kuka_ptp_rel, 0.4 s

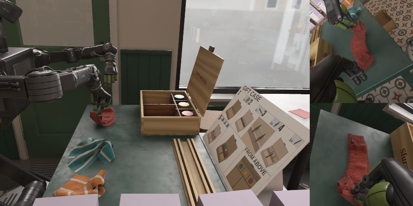R joints 100 30 -99 110 88 -58 22, 414 -10 872, -10 -16 -98, 48 86 -19, 0, tips 14 38 125, 25 45 124, 6 47 125, -10 43 56, -22 42 51. L joints 72 66 -61 96 115 -84 -57, 434 288 905, 0 1 -100, -6 100 1, 34, tips 15 -23 124, 24 -72 126, 6 -72 125, -10 -40 66, -21 -39 60. Torso joints 311. Base. Camera 591 -1037 1347, 9 92 -38, 100 -8 4

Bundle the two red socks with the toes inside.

R: PTP_REL {A1 1.09, A2 -8.47, A3 0.30, A4 -9.74, A5 7.48, A6 -4.97, A7 -8.67}
L: PTP_REL {A1 0.04, A2 -0.02, A3 0.00, A4 0.08, A5 -0.03, A6 0.00, A7 0.11}
L: GRIP(34.2)
